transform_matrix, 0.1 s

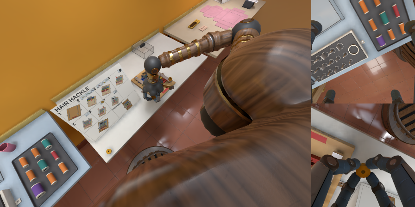R 448 -263 85, 0 0 -100, 7 100 0, 23, tips 0 -21 179, 21 0 179, 0 22 179, -22 0 178. L 413 621 336, 0 0 -100, 50 -87 0, 195, tips 0 110 179, 110 0 179, 0 -110 179, -110 0 179. Base. Camera 88 -35 766, 40 -27 -88, -56 -83 0
right matrix: -0.997 0.071 0.000 0.448 0.071 0.997 -0.002 -0.263 -0.001 -0.002 -1.000 0.085; gripper: 0.023; thumb: 0.000 -0.021 0.179; index: 0.021 0.000 0.179; middle: 0.000 0.022 0.179; ring: -0.022 0.000 0.178
left matrix: 0.867 0.499 0.001 0.413 0.499 -0.867 -0.004 0.621 -0.001 0.004 -1.000 0.336; gripper: 0.195; thumb: 0.000 0.110 0.179; index: 0.110 0.000 0.179; middle: 0.000 -0.110 0.179; ring: -0.110 0.000 0.179
base: 0.000 0.000 0.000

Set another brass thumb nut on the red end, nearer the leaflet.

right matrix: -0.998 -0.069 0.000 0.468 -0.069 0.998 -0.003 -0.295 0.000 -0.003 -1.000 0.091; gripper: 0.008; thumb: 0.000 -0.007 0.171; index: 0.000 -0.002 0.167; middle: 0.002 0.000 0.167; ring: -0.002 0.002 0.167
left matrix: 0.867 0.499 0.001 0.413 0.499 -0.867 -0.003 0.621 -0.001 0.003 -1.000 0.336
